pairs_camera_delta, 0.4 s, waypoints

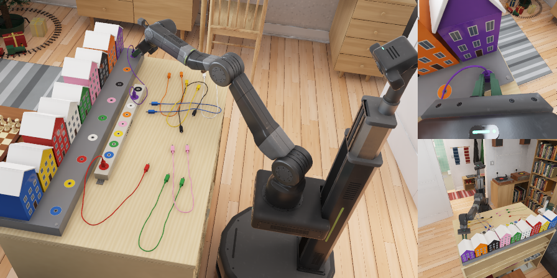R -327 -386 1831, -66 30 69, 41 -63 66, 12. Base. Camera 1962, 7 -71 -70

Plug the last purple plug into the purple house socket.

position x=-2 y=-2 z=-2 rotation rx=-0.7 ry=+0.8 rz=-0.9 grip=-12 | base forward=+0 left=+0 turn_left=+0.0
